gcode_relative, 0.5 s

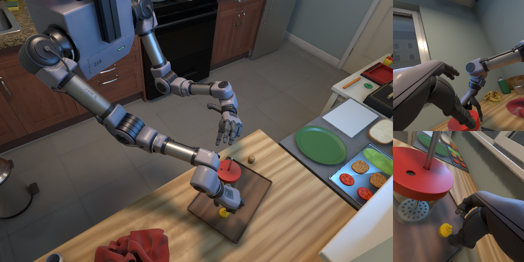R 678 -109 91, 0 0 -100, 86 50 0, 52, tips 15 13 124, 23 80 125, 5 80 125, -11 40 66, -27 38 59. L 566 35 247, 22 -82 -54, -45 40 -80, 96, tips 15 12 123, 26 -106 124, 5 -106 125, -11 -40 66, -27 -38 59. Base. Camera 756 -592 998, -30 61 -74, 86 50 7

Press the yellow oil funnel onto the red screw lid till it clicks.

T1 G91 G1 X1.2 Y0.4 Z-25.3 A0.0 B0.0 C0.0 S51.6
